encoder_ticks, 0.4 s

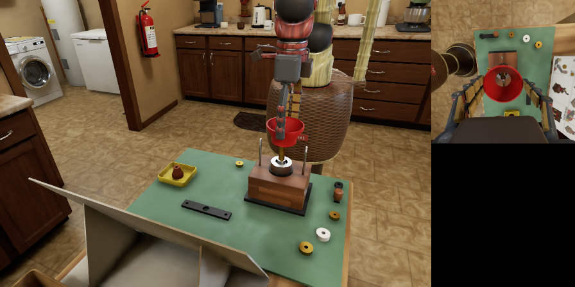R joints 1 14 25 85 0 57 -88, 629 -9 1077, 0 0 -100, 100 -5 0, 92. Torso joints 254. Camera 1267 78 1399, -79 -35 -51, -38 93 -5
2060,2208,2330,3009,2050,2692,1044,92,254

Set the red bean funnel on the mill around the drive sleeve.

2059,2232,2363,3021,2050,2622,1044,83,254
